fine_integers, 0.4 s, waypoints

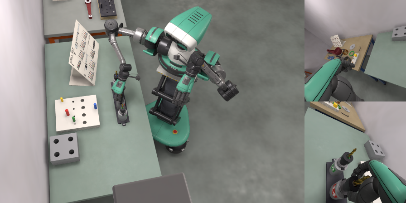R 402 -246 145, 0 0 -100, 100 5 0, 35, tips 15 21 124, 24 70 125, 6 71 125, -10 43 56, -22 42 51. L 437 153 539, 0 0 -100, -100 0 0, 96, tips 15 12 123, 21 -106 124, 4 -106 125, -13 -107 122, -28 -104 102. Base. Camera 1299 336 1834, -49 -19 -85, -47 88 8
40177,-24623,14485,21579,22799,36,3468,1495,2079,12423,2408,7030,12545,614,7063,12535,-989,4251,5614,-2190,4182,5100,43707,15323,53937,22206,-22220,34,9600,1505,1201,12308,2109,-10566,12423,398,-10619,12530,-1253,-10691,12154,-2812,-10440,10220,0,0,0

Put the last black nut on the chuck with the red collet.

40145,-24597,14409,29085,11905,-20,2013,1795,3479,12123,2241,6219,12346,604,6314,12319,-999,4292,5614,-2155,4182,5089,43765,15353,53920,22220,-22207,-12,9600,1504,1201,12308,2109,-10566,12423,398,-10619,12530,-1253,-10691,12154,-2812,-10440,10220,-13,26,-7
